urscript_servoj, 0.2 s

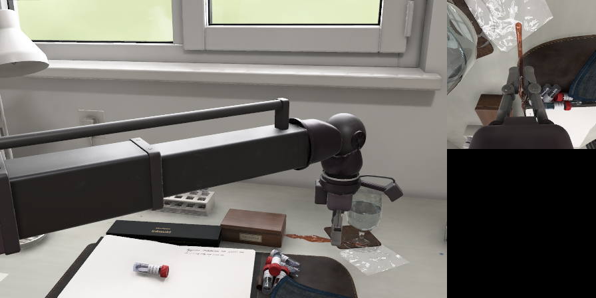R joints 1 154 224 1 -89 39, 910 -8 49, 1 1 -100, -64 -77 -2, 5. Torso joints 494. Camera 360 -555 459, 47 83 -30, 87 -50 -1
servoj([0.0120, 0.154, 0.224, 0.0142, -1.5620, 0.6853])
rq_move(236)
set_torso([0.494])

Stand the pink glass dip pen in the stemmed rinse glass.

rq_move(255)
set_torso([0.522])
